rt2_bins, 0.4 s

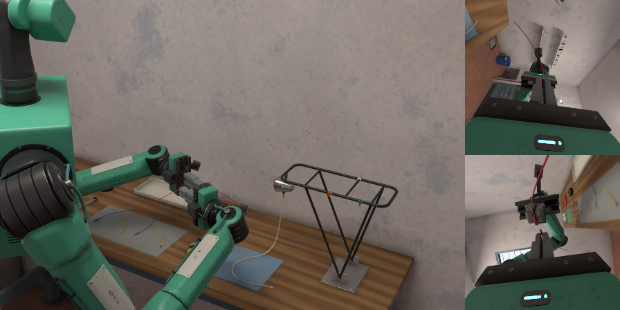R 427 187 1014, -39 92 0, 0 0 -100, 3. L 474 206 1017, 39 -92 1, 0 1 100, 5. Camera 142 -1233 1796, 26 87 -42, 96 -27 3

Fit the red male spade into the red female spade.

0 138 125 130 128 128 128 255 128 128 128 128 128 128 255
